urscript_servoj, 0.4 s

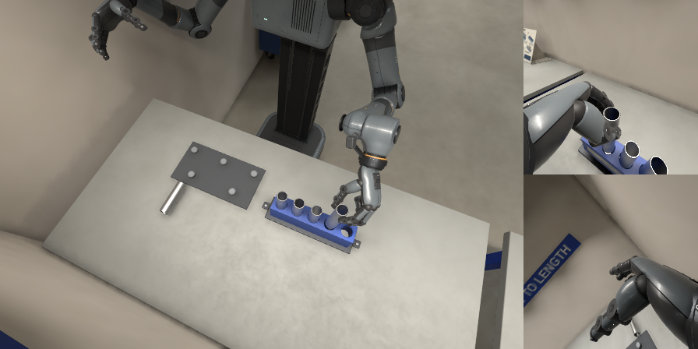R joints 2 31 40 124 -105 67 -116, 499 -303 416, 52 84 -14, 85 -53 -5, 96, tips 17 -13 122, 29 106 123, 6 107 125, -18 107 121. L joints 8 33 5 118 18 -75 77, 608 372 207, 50 -40 -77, -63 -77 0, 25, tips 17 -27 123, 25 -67 124, 6 -69 124, -14 -43 56. Torso joints 730. Base. Camera 885 301 906, -37 -21 -91, -45 89 -2
servoj([0.0424, 0.5443, 0.7027, 2.1629, -1.8277, 1.1671, -2.0207]) # right
rq_move(0) # right
set_thumb([0.017, -0.013, 0.122]) # right
set_index([0.029, 0.106, 0.123]) # right
set_middle([0.006, 0.107, 0.125]) # right
set_ring([-0.018, 0.107, 0.121]) # right
servoj([0.1368, 0.5776, 0.0891, 2.0635, 0.3168, -1.3090, 1.3358]) # left
rq_move(190) # left
set_thumb([0.017, -0.027, 0.123]) # left
set_index([0.025, -0.067, 0.124]) # left
set_middle([0.006, -0.069, 0.124]) # left
set_ring([-0.014, -0.043, 0.056]) # left
set_torso([0.730])
set_base([0.000, 0.000, 0.0000])

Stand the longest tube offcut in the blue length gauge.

servoj([0.0414, 0.5438, 0.7042, 2.1633, -1.8263, 1.1673, -2.0216]) # right
servoj([0.0914, 0.5511, 0.0720, 2.0553, 0.2749, -1.2428, 1.3317]) # left
rq_move(229) # left
set_thumb([0.019, -0.043, 0.119]) # left
set_index([0.025, -0.060, 0.122]) # left
set_middle([0.006, -0.060, 0.121]) # left
set_ring([-0.013, -0.043, 0.056]) # left
set_base([0.000, 0.000, -0.0001])
